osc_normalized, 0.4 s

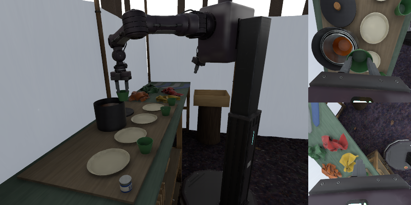R 438 -297 1065, 31 0 -95, -95 -1 -31, 0. L 408 452 1036, 0 -1 -100, -83 -56 0, 45. Base. Camera -447 923 1266, 73 -61 -30, -65 -76 -4

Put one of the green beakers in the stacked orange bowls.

[0.002, 0.001, 0.000, 0.000, 0.000, 0.000, 1.00, 0.403, 0.279, 0.009, 0.000, 0.000, 0.000, 0.14, 0.000, 0.000, 0.000]
